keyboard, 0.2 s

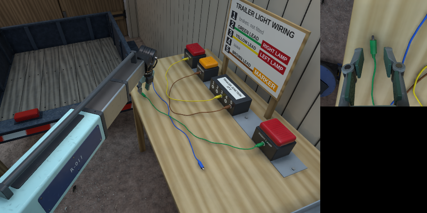R -104 691 874, -16 97 20, 80 0 61, 34. Base. Camera 1592, -2 68 73, 100 3 0

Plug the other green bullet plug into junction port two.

> a2 f17 w1
